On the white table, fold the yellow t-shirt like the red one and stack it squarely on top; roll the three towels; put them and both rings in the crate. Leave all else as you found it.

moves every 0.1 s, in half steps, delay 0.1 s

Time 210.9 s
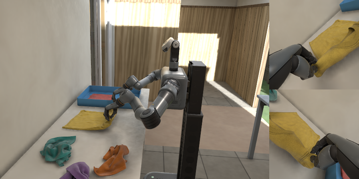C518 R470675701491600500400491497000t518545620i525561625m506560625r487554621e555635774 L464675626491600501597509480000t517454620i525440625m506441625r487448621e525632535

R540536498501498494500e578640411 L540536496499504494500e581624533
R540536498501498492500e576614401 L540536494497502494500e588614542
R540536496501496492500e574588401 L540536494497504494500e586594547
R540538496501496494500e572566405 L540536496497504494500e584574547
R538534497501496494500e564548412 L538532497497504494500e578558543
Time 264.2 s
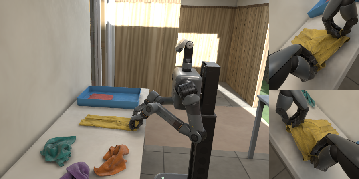C518 R514698673493600498404493475001t518543620i525559623m506562623r486561621e604673742 L508698637493600503589507454000t518454618i525440623m506439622r486438621e605680581

Rt500504499i500497499m500498500r500497500 L496500502r500503499
R494504499t500507498i500495499m500497500 L494502503t501492497i499511497m500504499r500503499
Rt501512495i499492498m500496499r500498500 L494502503t501490496i499512496m500504499r500503500
R494504501t502515493i499490496m500495498 Lt502487494i499514495m500505498
R494504501t503521490i499486495m500494498r500498500 L496502502t502482491i499517493m500507498r500502500
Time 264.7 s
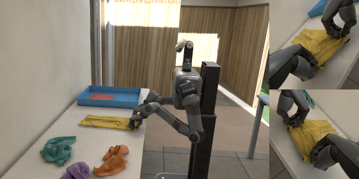C518 R513698673493600498404493475000t518543621i524557623m506558623r487557621e603674741 L507698638493600503589507454000t518455619i525441624m506442623r487443621e604680582

Rt503522489i499486494m500494498 L494502503t503481490
R496504498t503523488i499485494m500493497 L494502503t503480490i499518493r500502500
R494504499t503523488i499484494r500499500 L494502501m500506498
Rm500493497r500499500 L496502500t503479489i498519492m500507497
Rt504523488r500499500 Lr500502500
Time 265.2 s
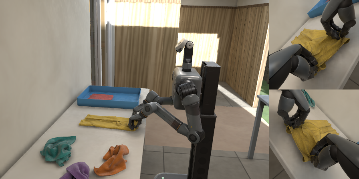C518 R512698673493600498404493475000t517544620i524557623m506558623r487556621e602674741 L506698638493600503589507454000t518455619i525441624m506443623r487445621e603681582

Rt504524488i499484493m500492497r500499500
Rr500499500
Ri499483493r500499500
Rr500499500 Lm500507497
hold
Rt504525487
R498504500m500491496r500499500 L498500500t503478489
R496494500 L496492500e489502493
R492484503 L492482499i498520492e479502488
R490476503 L490476499m500508497e477504494
R490474501 L492476501e478504502
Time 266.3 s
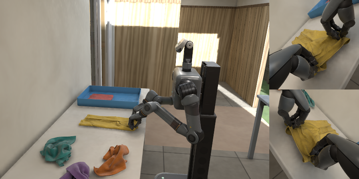C518 R512697673493600498403493475000t516545621i524557624m506557624r487553621e600674741 L505696638494600503589507454000t518454620i525441624m506444623r487447621e600681581

R492472501 L492476501t503478488i498521491r500501500e476504498
R490472503 L490474501t504477488m500508496e471504492
R486472503 L486472501e470504499
R482472502500500502500 L484472501e468506507
R480470502 L482472504
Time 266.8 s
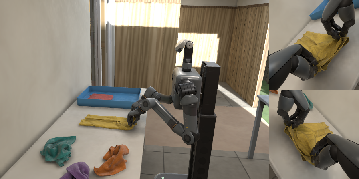C518 R509690673493600498404493475000t516545620i524557624m506557624r487553621e595675740 L503689638493600503589507454000t518455620i525441625m506444624r487448621e593682581

R480472504 L482472504
R480470504 L480470502500500502500
R480470502 L480470502e462500497
R482472502 L482472502e457498494
R480472504 L480472502e455498490
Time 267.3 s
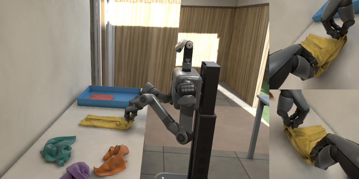C518 R503682674493600498404492474000t516545620i524557624m506557624r487553621e587675739 L498682639493600503589508454000t518454620i525441625m506444624r487448621e584683583

R474472504498500502500 L476472504e454498498
R468472505 L470472505502498502500e455498508
R466472505 L466472505e457498512
R464470505 L468472505e450492502
R464470503500500502500 L468472503e450488498
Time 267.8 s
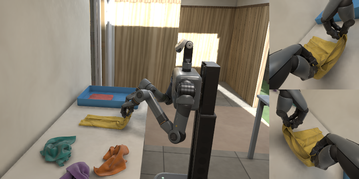C518 R496674675492600498404491475000t516545620i524557624m506557624r487553621e578675737 L491674640492600504589509455000t518454620i525441625m506444624r487448621e572682583

R466472503 L466472503500500502500e449486494
R466472505 L466472505e452486500
R466472507 L468472505
R466472505498500502500 L468472505
R466474505 L468474505500500502500
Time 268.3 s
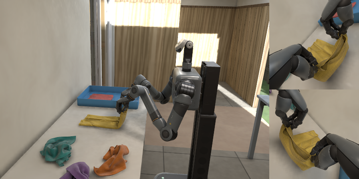C518 R487667676491600498404491474000t516545620i524557624m506557624r487553621e567673735 L482666641491600504589510455000t518454620i525441625m506444624r487448621e558679584

R462480505 L464480505
R458486506500500502500 L460488503502498502500
R456490506 L458490506
R457490508m500491496 L458490506
R458490506498500502500 L460492505500500502500
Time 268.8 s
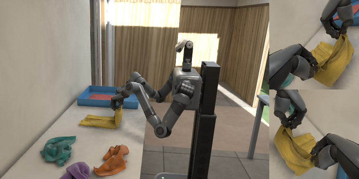C518 R476662678490599497404490474000t516545620i524557624m506557624r487553621e559670733 L472662643490599505589511456000t518454620i525441625m506444624r487448621e549676587

R460492505 L464492505e471484492
R476494504500500502500i499482492 L478494502e479488488
L492498501500500502500
hold
R502500500
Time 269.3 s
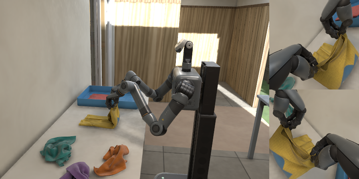C518 R468660679489599497404489474000t516545620i524557624m506558624r487553621e554667732 L464660644490599505589512456000t518454620i525441625m506444624r487448621e543673586

hold
R496500500 L496500498
R482496502 L482496502
R466494505500500502500 L468494505
R458502508 L460504505500500502500
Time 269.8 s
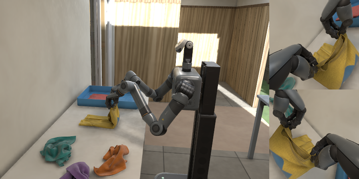C518 R467660679489599497404488474000t516545620i524557624m506558624r487553621e553667732 L463660644489599505589512456000t518454620i525441625m506444624r487448621e542672587

R457512508498500502500 L458514506
R458518506 L462518505502500502500
R460518505 L462516505
R460518505500502502500 L462518505
R458518508 L460518505500498502500
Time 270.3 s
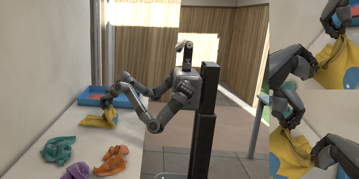C518 R455663680488599496404487474000t516545620i524557624m506558624r487553621e549665731 L452663645488599506589513456000t518454620i525441625m506444624r487448621e538669588

R458518508500500502500 L460518505
R458518506 L462518505
R458516506498500504500 L462518505502500504500
R460518505 L462520503
R466522505 L466522503
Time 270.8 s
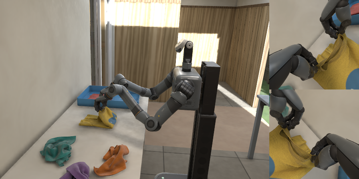C518 R444668682486599496404486475000t516545620i524557624m506558624r487553621e545662729 L441668647487599506589514457000t518454620i525441625m506444624r487448621e535667590

R470524505 L470524505r500501500
R470526505500500502500 L474526504
R470526505 L474526502500498502500
R472526504 L472526502
R472526504 L472526504500500502500
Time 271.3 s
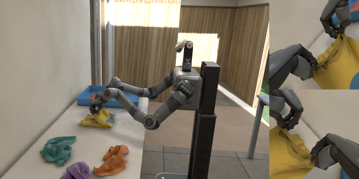C518 R435675683485599496404485475000t516545620i524557624m506558624r487553621e542661727 L433675648486599507589515457000t518454620i525441625m506444624r487449621e532665592

R472526504498500502500 L472526504e488488497
R470526505 L474526504e487486493
R470526505 L474526502e485484493
R472526504 L474526502502500502500e488488499
R476524504500500502500 L476524502e490492505
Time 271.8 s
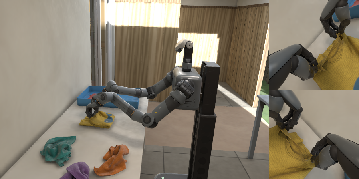C518 R427682684485599495405484475000t516545620i524557624m506558624r487553621e539659724 L426682649486599507589516457000t518454620i525441625m506444624r487449621e529661592

R478522502 L480526502500498502500
R480524502 L480524504
R480524504 L482524504
R480524504500500502500 L482524502
R482524502 L482522502
